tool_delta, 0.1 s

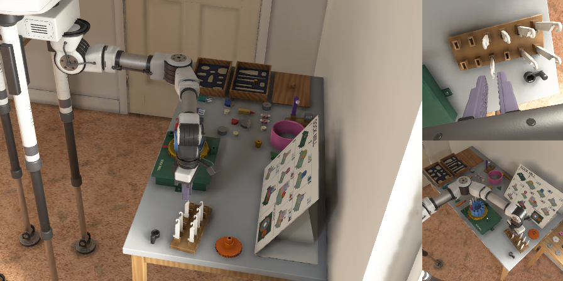R -14 1142 1267, 0 100 0, -27 0 -96, 16. Base. Camera 1272, 3 59 80, 100 -5 0

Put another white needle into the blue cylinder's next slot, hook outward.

R500500519500500500500 B500500500
